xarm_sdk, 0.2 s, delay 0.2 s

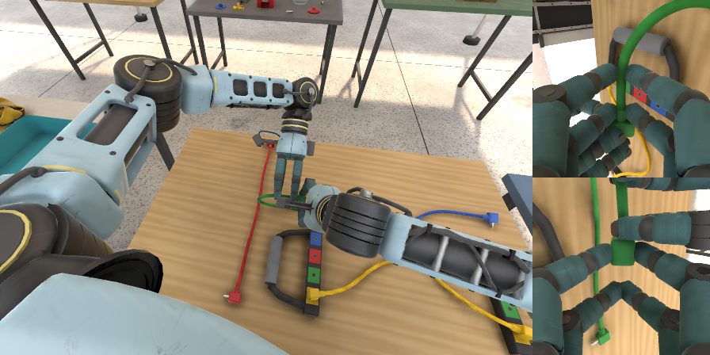R 411 99 139, 50 40 -77, 75 24 62, 10, tips 18 -12 129, 19 14 131, -19 4 131, -19 -5 130. L 404 155 139, -73 -27 -63, 59 21 -78, 4, tips 18 10 132, 19 -10 132, -19 -10 131, -19 11 131. Base. Camera 119 39 587, 53 31 -79, 51 -86 0
right.set_servo_cartesian([411.4, 98.8, 138.6, 141.3, -10.1, 116.1])
right.set_gripper_position(78)
right.move_thumb(18.3, -12.0, 128.8)
right.move_index(18.6, 14.4, 130.7)
right.move_middle(-18.6, 3.9, 130.6)
right.move_ring(-18.6, -4.6, 129.8)
left.set_servo_cartesian([403.7, 155.1, 138.8, -128.9, 0.7, 110.1])
left.set_gripper_position(28)
left.move_thumb(18.3, 10.0, 132.0)
left.move_index(18.6, -10.0, 132.0)
left.move_middle(-18.6, -10.0, 131.2)
left.move_ring(-18.6, 10.6, 131.3)
base.move(0.0, 0.0, 0.0)

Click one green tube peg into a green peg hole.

right.set_servo_cartesian([410.9, 98.5, 138.9, 141.3, -10.1, 116.1])
right.set_gripper_position(0)
right.move_thumb(18.3, 23.4, 102.1)
right.move_index(18.6, -36.4, 78.8)
right.move_middle(-18.6, -42.5, 73.8)
right.move_ring(-18.6, 40.3, 76.6)
left.set_servo_cartesian([404.1, 155.4, 138.7, -128.9, 0.7, 110.2])
left.set_gripper_position(188)
left.move_thumb(18.3, 24.8, 131.3)
left.move_index(18.6, -23.7, 130.8)
left.move_middle(-18.6, -23.6, 130.6)
left.move_ring(-18.6, 23.6, 130.7)
